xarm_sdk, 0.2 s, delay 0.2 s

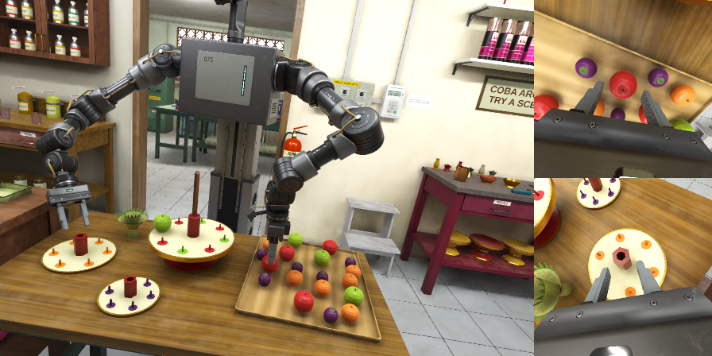R 501 -297 91, 32 56 -77, 86 -50 0, 46. L 350 301 71, 0 0 -100, -97 -24 0, 67. Base. Camera 1208 440 578, -94 -20 -29, -25 96 13
right.set_servo_cartesian([500.8, -297.5, 90.6, -179.7, -39.9, 59.5])
right.set_gripper_position(358)
left.set_servo_cartesian([350.3, 300.8, 71.1, 180.0, -0.1, -76.2])
left.set_gripper_position(517)
base.move(0.0, 0.0, 0.0)

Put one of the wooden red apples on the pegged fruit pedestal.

right.set_servo_cartesian([501.1, -297.4, 90.4, -179.7, -39.9, 59.5])
left.set_servo_cartesian([350.8, 300.6, 27.2, 179.9, -0.1, -76.3])
base.move(-0.2, 0.0, 0.0)
